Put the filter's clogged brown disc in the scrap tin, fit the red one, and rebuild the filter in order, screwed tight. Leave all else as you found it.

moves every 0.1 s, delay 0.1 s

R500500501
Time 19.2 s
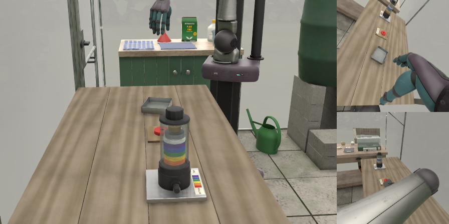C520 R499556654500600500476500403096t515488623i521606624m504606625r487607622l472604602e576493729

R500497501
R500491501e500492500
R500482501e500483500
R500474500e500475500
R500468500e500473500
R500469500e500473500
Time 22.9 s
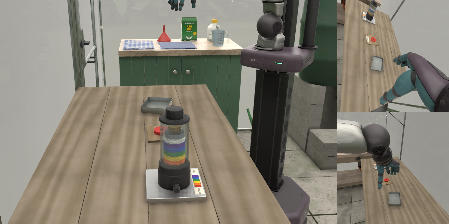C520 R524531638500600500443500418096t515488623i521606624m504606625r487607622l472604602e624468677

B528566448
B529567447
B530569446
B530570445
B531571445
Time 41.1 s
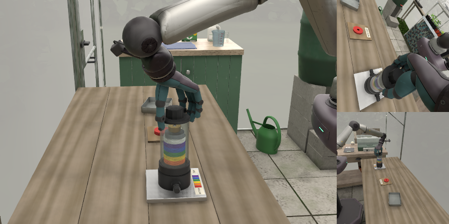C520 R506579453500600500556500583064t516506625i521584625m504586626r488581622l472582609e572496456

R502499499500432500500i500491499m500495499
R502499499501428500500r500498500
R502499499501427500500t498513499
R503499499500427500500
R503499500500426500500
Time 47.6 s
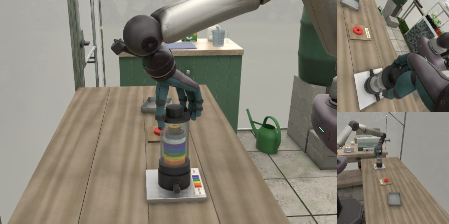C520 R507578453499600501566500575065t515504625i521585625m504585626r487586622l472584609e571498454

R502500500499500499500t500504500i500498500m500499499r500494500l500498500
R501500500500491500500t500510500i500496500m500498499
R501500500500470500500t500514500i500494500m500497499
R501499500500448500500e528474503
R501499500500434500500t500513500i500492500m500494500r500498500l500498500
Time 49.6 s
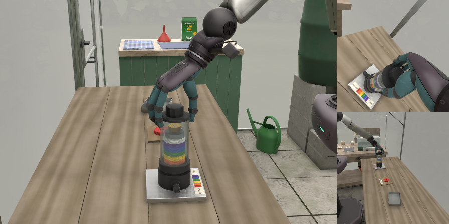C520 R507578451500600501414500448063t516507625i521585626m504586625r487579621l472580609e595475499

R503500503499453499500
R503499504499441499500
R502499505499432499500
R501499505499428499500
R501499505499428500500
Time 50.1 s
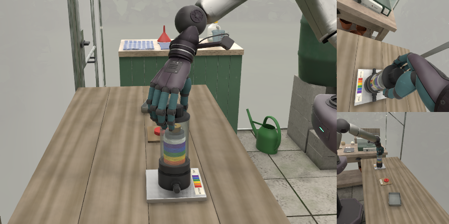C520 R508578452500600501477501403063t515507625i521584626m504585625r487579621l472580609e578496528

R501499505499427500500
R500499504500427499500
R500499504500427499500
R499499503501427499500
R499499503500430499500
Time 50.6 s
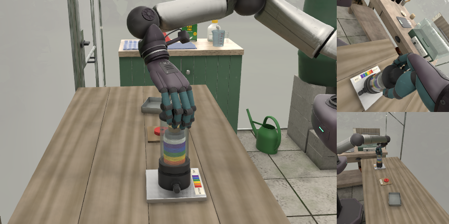C520 R508578453499600500574500433063t515507625i521584626m504585625r487578621l472580609e556518520

R499499502501449499500
R500499502
R501499502501490500500
hold
hold
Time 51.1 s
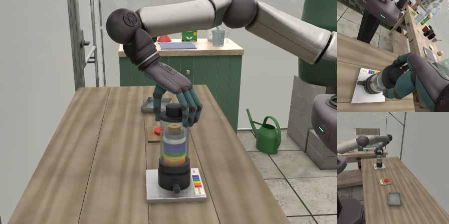C520 R508578453500600500596500472063t515506625i521584626m504585625r487578621l472580609e550522509

R501499501500502500500t500510500i499493500m500495500r501499500
R501499501500508500500t500504500i500497500m500498500
R501499501500527501500t500499500i500501500m500501500r500501500l500501500
R501499501500547501500t500497500i500503500m500503500r499503500l500503500
R502499501500563501500t500495500i500505500m500505500r499505500l500505500e531478550
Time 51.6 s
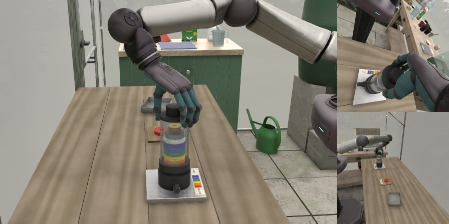C520 R508578453500600501581501442068t515504625i522587626m504588625r487581622l472582609e553519515

R502499501499569500500t500495500i500508500m500507500r500515500l500514498
R502499500499571500500t500497500i499507500m500507500r500512500
R503499499499571500500i499503500m500503500
R503499499499570501500
R502499499499570501500m500499500
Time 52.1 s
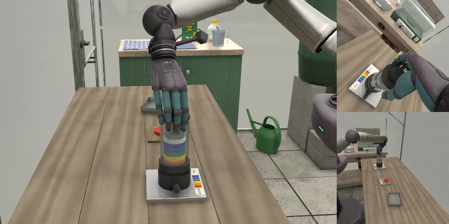C520 R508578453501600501502501400079t515500625i521594626m504595626r487594622l472595607e572503530

R501500499499570501500m500499500r501500500
R501501499499569501500
R501500499499561501500
R500498500500551501500
R500497500500543501500e529473431
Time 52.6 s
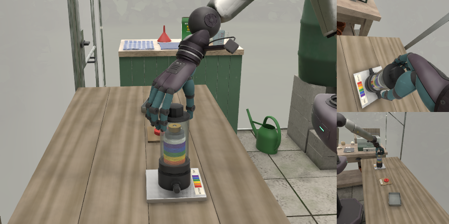C520 R508579452501600501420501440078t515500625i521594626m504594626r488594622l472595607e592478507

R500497501500540501500e524482438
R500497501500538501500e520489446
R501497500500537501500
R500497500500537501500
R500497500501541501500e507500459
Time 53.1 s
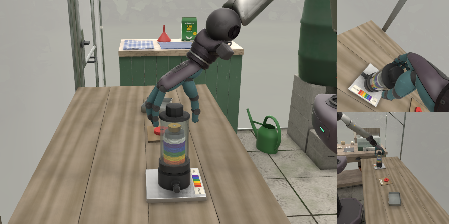C520 R508578452501600499400501492078t515500625i521594626m504594626r488594622l472595607e600473483

R500498501501548501500
R499498502501556501500
R499499502501563501500
R500499502501567501500
R501500502501569500500
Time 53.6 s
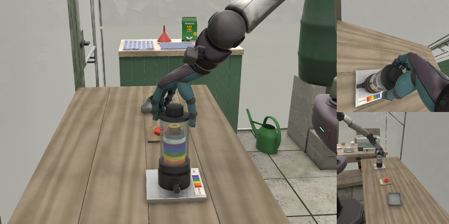C520 R506578452500600499434500575078t515500625i521594626m504594626r488594622l472595607e596477467

R502500502501570500500t500504500i500497500m500495500r500495500l500496502
R502500502501570499500
R502500501500564499500t500504500i500497500m500495500r500495500l500496501
R502501501500546499500t500499500i500497500m500495500r500495500l500493501
R503501501500526499500m500495500r500495500l500493501
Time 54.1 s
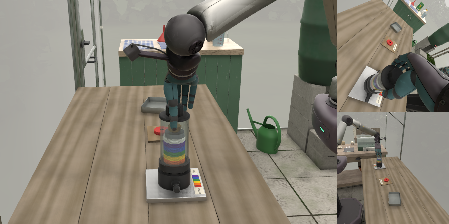C520 R506578453499600500512500599070t515503625i521590626m504587626r488587622l472588609e582489454

R503500501500511499500i500497500m500495500r500495500l500494500
Ri500497500m500495500r500495500l500495500
R501500500499500499500m500500499r500495500l500496500
R501500500499491499500i501497500m500501500r500495500l500495500
R501500500499469500500i501497500r500495500l500495500
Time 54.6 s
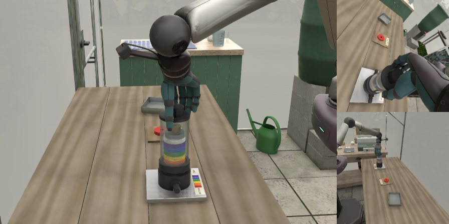C520 R507578453500600500520500598069t515502625i521586626m504586625r488579622l472579609e580491454

R501499500500446500500i500497500r500495500l500495500
R502498500500430500500t500501500i500501500r500503500l500503500
R502498499500425500500t501509500i500497499m500497499l500507500
R503499499500424500500t501518500i500492499m500495499
R503499499500427501500t501522499i500489499m500493499r500499500l501502500
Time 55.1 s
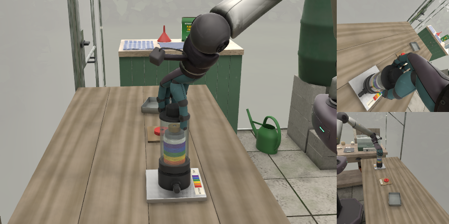C520 R507578452501600500433501574064t516505625i521585625m504585625r488580622l472582609e595478465

R504499500500435501500t500520499r500497500
R504499500500443501500t499521498i499486499m500491499l500497500
R503499501499450500500m500490499r500497500
R503499501499456500500i499485499
R503499502499461500500
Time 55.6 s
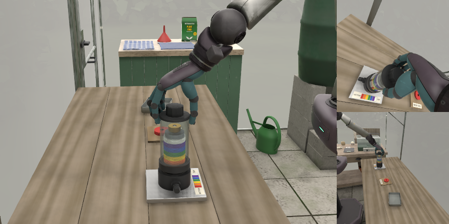C520 R507578452501600500400501497062t516507625i521585625m503585625r488578622l472579609e601473481

R503499502500465500500
R503500502499466500500e485507548
R503500502499464500500e482511552
R503500502499461499500
R503499502499458499500
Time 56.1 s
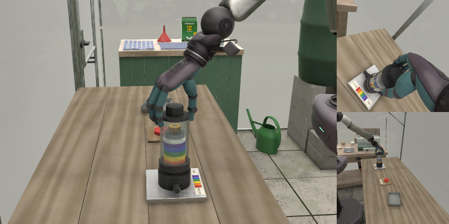C520 R507578452499600501416500446062t515508625i521585625m503585626r488578622l472579609e595476500

R503499503499454499500
R503499503498444499500
R502499503499434498500t499520498m501489498r500497499e450560559
R502498504499427498500
R502498504499425499500
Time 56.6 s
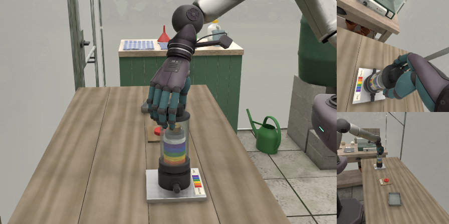C520 R508578452499600501485501401062t514507624i521585625m504585625r487578621l472579609e577495526

R501499504499424499500
R501499504500424499500
R500499504501424499500
R500498504501430499500
R500498503501445499500
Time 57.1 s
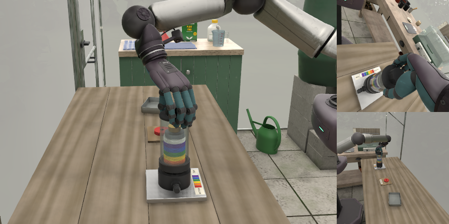C520 R508578453499600500582500443062t514507624i521584625m504585625r487578621l472579609e555516516

R500497503500464499500
R501496503500482500500
R501495502
hold
hold
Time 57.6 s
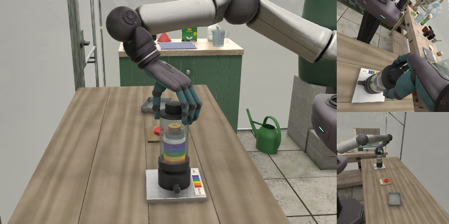C520 R507577454500600500596500472063t514506624i521583625m504584625r487577621l472579609e551519509

R502499500501500500500t501522499i500487499m501491499
hold
hold
R501484501500512500500
R502468501499525500500t502523498i499488499m500492499
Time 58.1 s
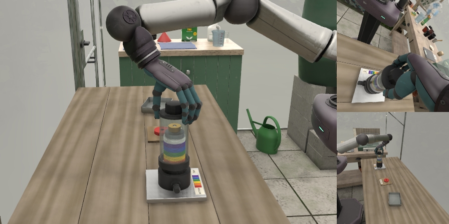C520 R508576453500600501595500470063t514505624i521583625m504584625r487577621l472579609e551518508

R502455501499535500500
R503452501500538500500
R502453500500538500500e526473520
R501454500500538500500
R500457499499537500500
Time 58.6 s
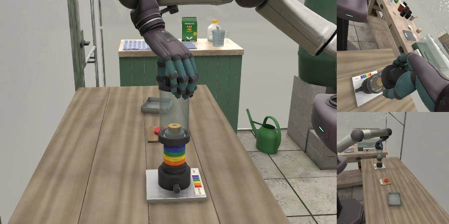C520 R508557453500600501566500425063t514506624i521583625m504584625r487577621l472579609e562506517

R497461497500537500500
R492470492500537500500
R484480487500537501500
R472496477500538501500
R462510470500539501500
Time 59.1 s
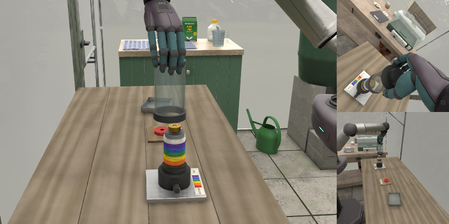C520 R502545449500600501516501401063t514506624i521583625m504584625r487577621l472579609e571496518

R454523463499539500500
R451529461499539501500
R452534462500539501500
R457537465500539501500
R467541473500538501500
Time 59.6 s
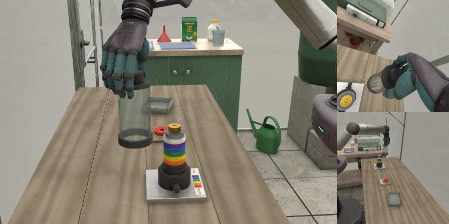C520 R482557433501600500459501409063t514506624i521583625m504584625r487577621l472579609e566497505

R478544482500537502500
R488547490501537502500
R496550495501537501500
R499553498500537501500t502523499
R501551500500535501500
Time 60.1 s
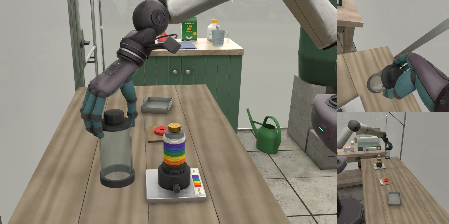C520 R476578427501600500417501444063t515506624i521583625m504584625r487577621l472579609e567493488

R501535501500525501500
R501517501501513501500
R501504502
hold
hold
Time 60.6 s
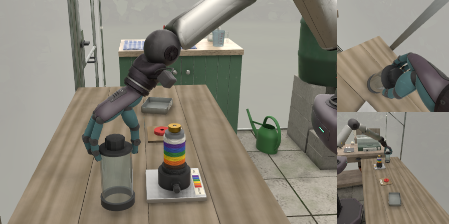C520 R475587428500600500407500464062t515506625i521583625m504584625r487577621l472579609e569492477

hold
hold
R502499500
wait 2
R500503500499500500500
R499508500499500499500
R499512500
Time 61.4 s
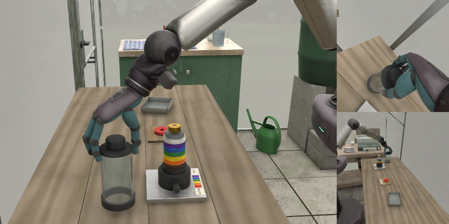C520 R475588427500600500407500464062t515506625i521583625m504584625r487577621l472579609e568493477

R500513501
R501509501
Rt500517499i499490499m500494499r501499500
Rt500506500i500497500m500498500r500499500
Rt500499500i500501500m500501500r500501500l500501500
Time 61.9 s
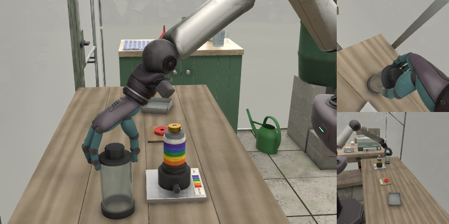C520 R475592427501600499407501464064t515505625i521584625m504584626r488577621l472579609e566494476

Rt500497500i500503500m500503500r500503500l500504500
R501499501t500496500i500505500m500505500r500506500
Rt500488500i500515500m500514500r500521500l500518496
Rt500491500i500512500m500512500
Rt500497500
Rt500502500
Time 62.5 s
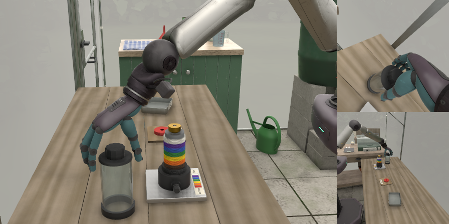C520 R475592427501600499407501464090t515493625i521598626m504598626r487597621l472598606e566494476

Rr500501500
hold
hold
R501488501500519500500
R501476501500537500500e528489447
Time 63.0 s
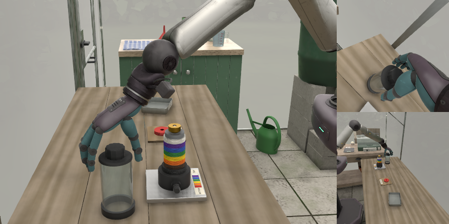C520 R475591428502600499404502473088t515495625i521599625m504599625r487599621l472599605e567494474

R501464499500552501500
R501460500500557501500
R502462504500558501500
R505467507501558501500t500504500i500495500m500496500r500495500l500496502
R512474511501559501500t500511500i500488500m500488500r500487500l500490504
